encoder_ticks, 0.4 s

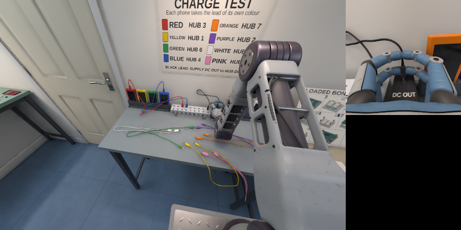R joints 0 59 119 1 -91 92, 958 -7 946, 100 -2 6, -2 -100 -3, 0, tips 18 -8 132, 18 4 132, -18 9 129, -18 -11 130. Torso joints 438. Base. Head 9 42. Camera 281 203 1415, 73 11 -67, 15 -99 0
2051,2714,3403,2057,1010,3089,0,18,-8,132,18,4,132,-18,9,129,-18,-11,130,438,0,0,2048,2146,2530

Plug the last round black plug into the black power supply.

2049,2723,3402,2063,1002,3092,0,18,11,116,18,-23,108,-18,-14,113,-18,14,112,438,0,0,2048,2146,2530
